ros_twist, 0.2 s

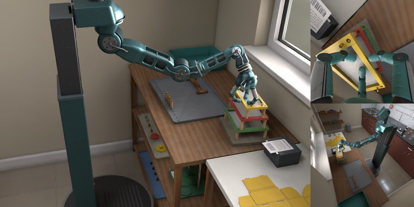R 662 -191 201, 6 1 -100, -39 92 -1, 33, tips 0 -24 137, 22 13 137, -21 12 137. Base. Camera -92 -1473 1056, 21 83 -52, 97 -24 0

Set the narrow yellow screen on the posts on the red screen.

twist: {linear: {x: -0.016, y: 0.028, z: 0.080}, angular: {x: 0.00, y: 0.01, z: 0.04}}
gripper: {position: 0.033}
thumb: {thumb_x: 0.000, thumb_y: 0.000, thumb_z: 0.000}
index: {index_x: 0.000, index_y: 0.000, index_z: 0.000}
middle: {middle_x: 0.000, middle_y: 0.000, middle_z: 0.000}
cmd_vel: {linear: {x: 0.000, y: 0.000}, angular: {z: 0.00}}
